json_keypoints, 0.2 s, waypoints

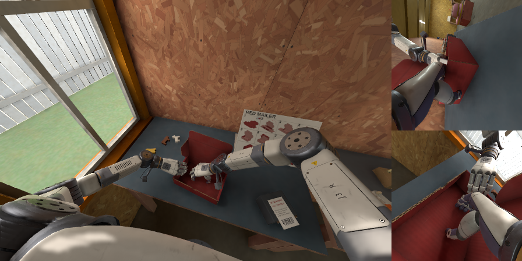R 439 85 17, 0 0 -100, -8 100 0, 64, tips 19 7 124, 21 86 125, 4 86 124, -12 87 122, -27 89 109. L 460 210 28, 53 -39 -76, 31 92 -25, 16, tips 10 -32 123, 21 -62 125, 4 -64 124, -13 -65 122, -29 -69 110. Camera 123 23 750, 67 20 -72, 28 -96 0
{"right": {"points": [438.8, 84.5, 136.6, 442.2, 42.9, 16.4, 435.4, 127.1, 16.7], "thumb": [19.2, 6.7, 123.9], "index": [21.3, 86.3, 124.9], "middle": [4.1, 86.1, 124.5], "ring": [-12.3, 86.7, 121.9], "little": [-27.3, 89.2, 108.9]}, "left": {"points": [396.5, 256.8, 119.3, 465.5, 227.2, 23.9, 454.2, 193.8, 33.0], "thumb": [10.4, -31.7, 123.0], "index": [21.2, -62.1, 124.5], "middle": [3.9, -64.1, 124.1], "ring": [-12.6, -65.4, 122.0], "little": [-28.7, -69.0, 109.8]}}

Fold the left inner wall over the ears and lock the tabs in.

{"right": {"points": [439.0, 81.4, 123.9, 443.6, 40.7, 3.9, 436.7, 122.6, 4.0], "thumb": [14.8, 9.2, 124.3], "index": [21.3, 85.7, 125.0], "middle": [4.1, 85.7, 125.6], "ring": [-12.3, 86.5, 121.9], "little": [-27.6, 89.4, 108.9]}, "left": {"points": [398.7, 256.4, 139.3, 474.8, 250.2, 37.6, 449.1, 172.5, 58.0], "thumb": [14.4, -2.7, 123.0], "index": [21.1, -85.2, 125.1], "middle": [3.9, -81.3, 124.8], "ring": [-12.6, -83.2, 121.8], "little": [-29.6, -89.2, 109.5]}}
